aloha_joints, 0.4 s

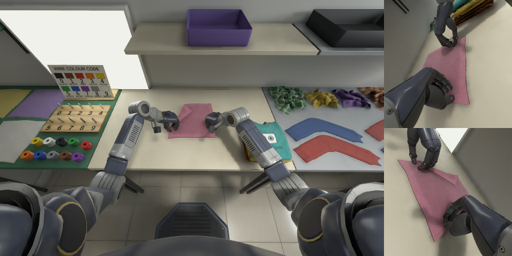R joints 37 33 -63 84 35 -62 -8, 540 -101 776, 0 0 -100, 83 56 0, 0, tips 16 43 122, 21 55 124, 4 59 124, -13 55 121, -27 57 109. L joints 25 32 -38 75 47 -75 -49, 537 106 778, 1 0 -100, -50 87 -1, 11, tips 15 -34 125, 21 -60 126, 4 -59 126, -12 -60 121, -27 -62 109. Torso joints 556. Base. Head 0 55. Camera 105 0 1406, 57 0 -82, 0 -100 0
[0.430, 0.553, -0.657, 1.306, 0.817, -1.305, -0.862, 0.12, 0.015, -0.034, 0.125, 0.021, -0.060, 0.126, 0.004, -0.059, 0.126, -0.012, -0.060, 0.121, -0.027, -0.062, 0.109, 0.648, 0.584, -1.107, 1.462, 0.604, -1.081, -0.134, 0.00, 0.016, 0.043, 0.122, 0.021, 0.055, 0.124, 0.004, 0.059, 0.124, -0.013, 0.055, 0.121, -0.027, 0.057, 0.109, 0.556, 0.000, 0.000, 0.000, 0.002, 0.958]

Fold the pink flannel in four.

[0.440, 0.543, -0.658, 1.321, 0.812, -1.314, -0.864, 0.02, 0.015, -0.038, 0.123, 0.021, -0.054, 0.125, 0.004, -0.057, 0.125, -0.012, -0.053, 0.121, -0.028, -0.055, 0.109, 0.653, 0.579, -1.111, 1.475, 0.595, -1.089, -0.128, 0.04, 0.016, 0.039, 0.124, 0.021, 0.056, 0.125, 0.004, 0.059, 0.125, -0.013, 0.054, 0.121, -0.027, 0.056, 0.109, 0.556, -0.013, 0.006, 0.000, 0.002, 0.957]
